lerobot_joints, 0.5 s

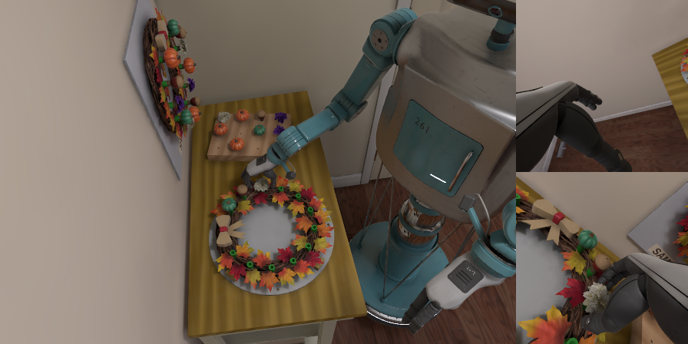R joints 4 19 -7 110 -9 -83 50, 431 -337 76, 0 0 -100, 77 -63 0, 57, tips 15 11 124, 21 82 125, 4 82 125. L joints 120 67 -108 134 67 -73 72, 421 250 357, 0 0 -100, -100 0 0, 96, tips 15 12 123, 21 -106 124, 4 -106 125. Torso joints 404. Base. Camera 743 291 1046, -27 -55 -79, -83 55 -10
{"right_j1.pos": 3.7, "right_j2.pos": 19.0, "right_j3.pos": -6.9, "right_j4.pos": 109.8, "right_j5.pos": -8.9, "right_j6.pos": -83.0, "right_j7.pos": 50.0, "right_grip.pos": 59, "right_thumb_x.pos": 15.1, "right_thumb_y.pos": 10.7, "right_thumb_z.pos": 124.5, "right_index_x.pos": 21.3, "right_index_y.pos": 82.2, "right_index_z.pos": 125.2, "right_middle_x.pos": 3.8, "right_middle_y.pos": 82.2, "right_middle_z.pos": 125.1, "left_j1.pos": 119.9, "left_j2.pos": 66.6, "left_j3.pos": -108.5, "left_j4.pos": 134.1, "left_j5.pos": 66.5, "left_j6.pos": -73.2, "left_j7.pos": 71.7, "left_grip.pos": 100, "left_thumb_x.pos": 15.2, "left_thumb_y.pos": 12.0, "left_thumb_z.pos": 123.1, "left_index_x.pos": 21.2, "left_index_y.pos": -105.7, "left_index_z.pos": 124.2, "left_middle_x.pos": 4.1, "left_middle_y.pos": -106.2, "left_middle_z.pos": 125.3, "t1.pos": 404.3, "forward.pos": 0.0, "left.pos": 0.0, "turn_left.pos": 0.0}

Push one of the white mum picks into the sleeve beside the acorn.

{"right_j1.pos": 5.0, "right_j2.pos": 20.2, "right_j3.pos": -6.9, "right_j4.pos": 113.6, "right_j5.pos": -7.4, "right_j6.pos": -87.8, "right_j7.pos": 49.3, "right_grip.pos": 34, "right_thumb_x.pos": 15.2, "right_thumb_y.pos": 21.1, "right_thumb_z.pos": 124.6, "right_index_x.pos": 21.3, "right_index_y.pos": 71.5, "right_index_z.pos": 125.2, "right_middle_x.pos": 3.8, "right_middle_y.pos": 71.4, "right_middle_z.pos": 125.1, "left_j1.pos": 119.9, "left_j2.pos": 66.6, "left_j3.pos": -108.5, "left_j4.pos": 134.1, "left_j5.pos": 66.5, "left_j6.pos": -73.2, "left_j7.pos": 71.6, "left_grip.pos": 100, "left_thumb_x.pos": 15.2, "left_thumb_y.pos": 12.0, "left_thumb_z.pos": 123.1, "left_index_x.pos": 21.2, "left_index_y.pos": -105.7, "left_index_z.pos": 124.2, "left_middle_x.pos": 4.1, "left_middle_y.pos": -106.2, "left_middle_z.pos": 125.3, "t1.pos": 404.1, "forward.pos": 0.1, "left.pos": 0.0, "turn_left.pos": 0.0}
